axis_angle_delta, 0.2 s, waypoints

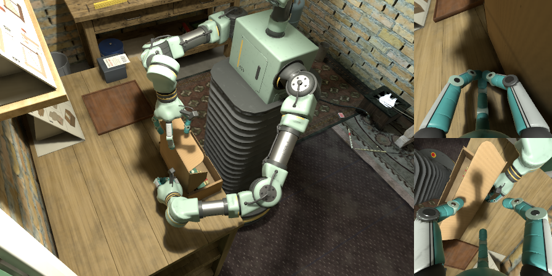R 484 124 1080, 0 21 -98, 100 1 0, 80, tips 0 -48 147, 42 24 147, -42 24 146. L 536 133 829, -10 -82 -56, -97 -3 23, 0, tips 0 6 146, 6 -5 147, -7 -5 147. Base. Camera 732 675 1860, -35 -50 -79, -87 49 7

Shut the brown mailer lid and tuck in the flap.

right position: 0.3 -0.2 -1.1; rotation: -0.27 -0.16 -0.95 0.8; gripper: 8.0; thumb: 0.0 -0.1 0.0; index: 0.0 0.0 0.0; middle: 0.0 0.0 0.0
left position: 0.0 0.0 0.0; gripper: 0.0; thumb: 0.0 -0.4 -0.1; index: -0.4 0.3 -0.3; middle: 0.5 0.3 -0.3
base: 0.0 0.0 0.0
